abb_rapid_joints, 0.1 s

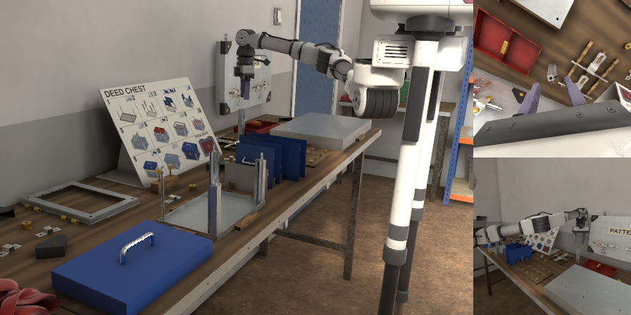R joints 56 102 -87 54 98 -100 -43, 817 -320 176, 0 -1 -100, -66 75 0, 48. Torso joints 576. Base. Camera -21 1271 445, 46 -84 -28, -87 -48 2
MoveAbsJ [56.5,102.2,-87.0,53.9,97.8,-99.6,-42.9], vmax, fine, tool0;
g_MoveTo 47.8;
Set_torso [576.4];
Set_base [0.0,0.0,0.0];

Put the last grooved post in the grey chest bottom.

MoveAbsJ [56.3,101.4,-87.0,54.1,97.4,-99.0,-42.8], vmax, fine, tool0;
